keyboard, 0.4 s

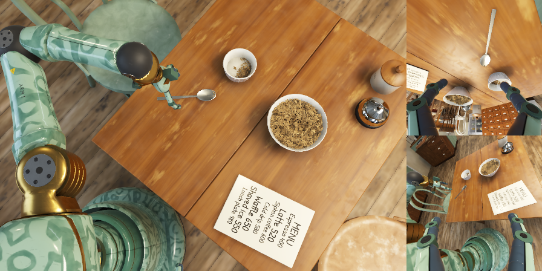R -2 570 -92, 16 65 75, 75 41 -52, 83, tips 0 -50 96, 0 49 97. L -63 752 298, 39 92 2, -5 0 100, 67, tips 0 39 94, 0 -39 94. Camera 896, -1 97 25, 100 1 0

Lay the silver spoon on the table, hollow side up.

L> a2 r5 s1 j1
